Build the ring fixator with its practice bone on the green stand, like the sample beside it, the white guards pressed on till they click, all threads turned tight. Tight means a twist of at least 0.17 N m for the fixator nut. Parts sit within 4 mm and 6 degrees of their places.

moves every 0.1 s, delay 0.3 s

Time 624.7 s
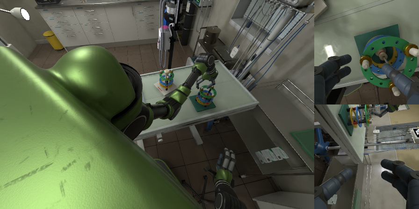C556 R583653273547517587508401515049t500466645i512533646m488533646e519644153 L584654389497600504599503490053t500536646i512465647m488465646e515632329 E552557

L476500502
L481503501498500499500
L489504500
L494502499
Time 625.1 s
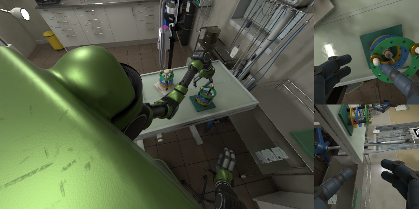C556 R583653273547517587508401515049t500466645i512533646m488533646e519644153 L576651390499600501599501490053t500536646i512465647m488465646e512634330 E552557

hold
hold
hold
hold
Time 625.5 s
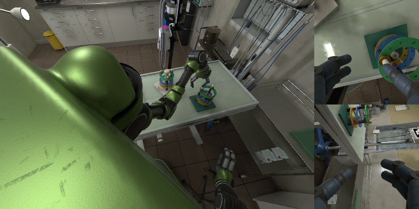C556 R584653274547517587509401515049t500466645i512533646m488533646e519644153 L573652391500600500599500490053t500536646i512465647m488465646e510635330 E552557

L501500499500500499500
L502501499
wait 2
L500501499
L499504499
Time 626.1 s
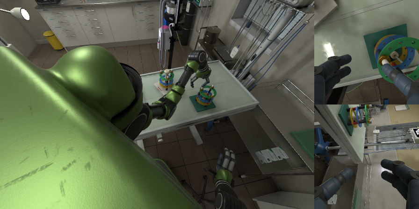C556 R584653274547517587508401515049t500466645i512533646m488533646e519644153 L574653391500600500599500490053t500536646i512465647m488465646e510635330 E552557

L497513498
L495521497
L495522497
L496520498t500500501
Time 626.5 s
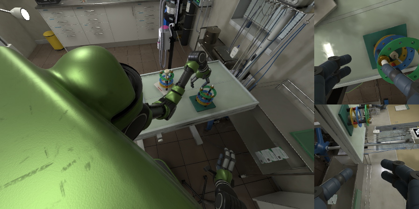C556 R584653274547517587508401515049t500466645i512533646m488533646e519644153 L574653391501600501599499490053t500536645i512465647m488465646e510635330 E552557

hold
L498517499
L499508499t500499502
L502499500t500496502i500505500m500504500
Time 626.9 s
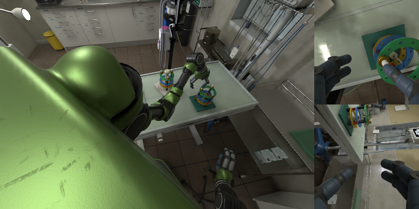C556 R584653274547517587508401515049t500466645i512533646m488533646e520644154 L575654392505600502599495490055t500537644i512465647m488465646e509637330 E552557

L506494500t500489501i500512499m500512500
L511491499499501505500t500488500i500513499
L517493497500500505500t500488500i500513500m500512500
L521497496t500491500i500506500
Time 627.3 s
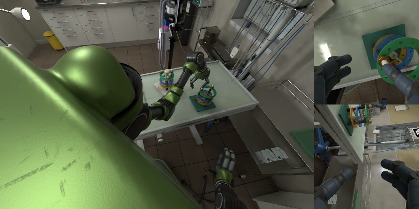C556 R584653274547517587508401515049t500466645i512533646m488533646e520644154 L574654391503600500599497490052t500535645i512467647m488466646e509636330 E552557

L522501496501500503500t500490497i500507498m500508498
L520503497t500497500i500503500m500503500
L514502498t500493498i500506499m500505499
Lt500480491i500516494m500515494
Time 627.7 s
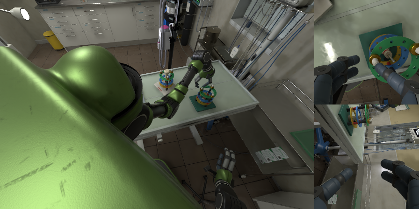C556 R584653274547517587508401515049t500466645i512533646m488533646e519644153 L581652390498600500599502490023t500521645i512481646m488480646e514632331 E552557

L501499499500500500500t500497500i500502500m500502500
Lt500487494i500511496m500512496
Lt500511506i500492504m500493504
L499500499t500509504
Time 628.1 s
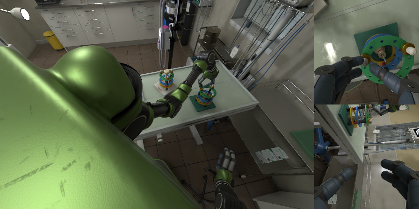C556 R583653273547517587509401515049t500466645i512533646m488533646e519644153 L585653390497600500599503490000t500507640i512492643m488490643e516630331 E552557

L499504499
L498509498
L498511498
L498510498500500501500
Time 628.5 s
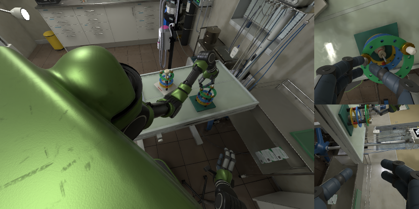C556 R583653274547517587508401515049t500466645i512533646m488533646e519644153 L585653390497600500599503490012t500515645i512486646m488486646e517630331 E552557

L499506499
hold
hold
Lt500496500i500505500m500505500
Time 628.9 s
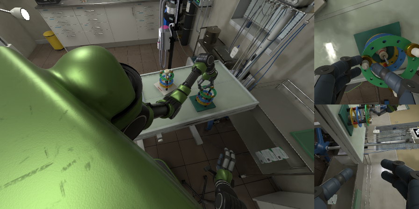C556 R584653273547517587508401515049t500466645i512533646m488533646e519644153 L584657389496600500599504490017t500518645i512484647m488484647e516631330 E552557

Lt500495500
Li500506500m500505500
Lt500495500i500506500m500506500
Lt500495500i500506500m500505500
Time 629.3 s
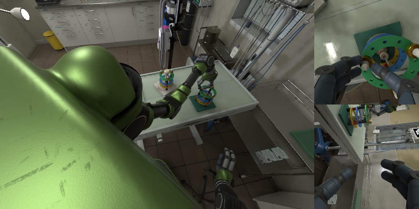C556 R583653273547517587508401515049t500466645i512533646m488533646e519644153 L584657389496600500599504490011t500515645i512487647m488486647e516631330 E552557

Lt500495500i500501500m500506500
Lt500499500i500502499m500501500
Lt500498499i500504498m500501499
hold
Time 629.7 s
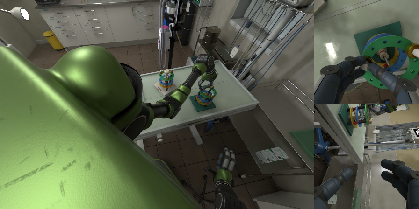C556 R583653273547517587508401515049t500466645i512533646m488533646e519644153 L584657389496600500599504490003t500511646i512490648m488492647e516631330 E552557

L499498499
L499496499i500503499
hold
hold
hold
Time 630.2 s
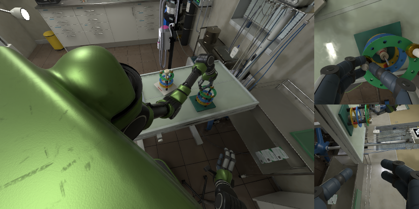C556 R583653273547517587508401515049t500466645i512533646m488533646e519644153 L584657389496600500599504490003t500511646i512490647m488492647e516631330 E552557

L500499499t500498499
L500500499t500499500i500501500
Lt500501500i500499500m500499500
L499500499t500503500i500498500m500498500
Lt500504500i500496500m500496500
L499497499t500505500i500495500m500495500
L499483499t500505500i500493499m500492500
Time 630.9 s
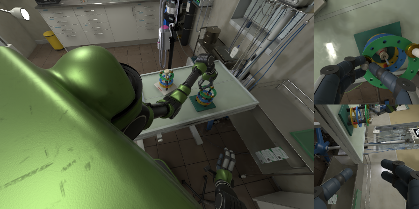C556 R583653273547517587508401515049t500466645i512533646m488533646e519644153 L584657389496600500599504490005t500513646i512489648m488491646e516631330 E552557

L497468499500499500500t500502499i500497499m500495500
L484460497500496499500t500509499i500491499m500489500
L468463494500491500500t500516500i500484500m500483500
L450476492500487500500t500519500i500481500m500481500
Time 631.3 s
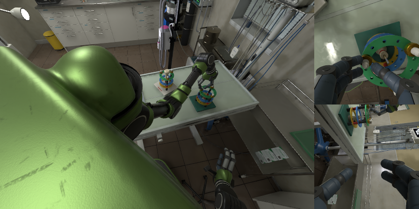C556 R583653273547517587508401515049t500466645i512533646m488533646e519644153 L584652389496600500599504490017t500518646i512484647m488485646e517630331 E552557

L439488490500485500500
L433498489500484500500t500507500
L431502489500484500500
L432504489499484500500i500499500
